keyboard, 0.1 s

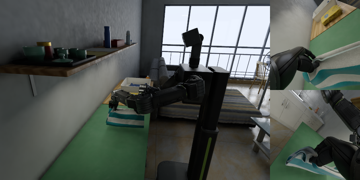R 43 561 1019, -9 98 -20, -39 -22 -89, 4, tips 12 26 105, 18 43 106, 2 43 107, -10 36 101, -23 39 92. L -147 563 1051, -10 100 0, 31 3 -95, 0, tips 17 -42 101, 17 -61 105, 2 -48 109, -11 -46 102, -24 -70 92. Base. Camera 1500, 1 35 94, 100 -2 0

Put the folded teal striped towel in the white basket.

R> r5 x4 L> r4
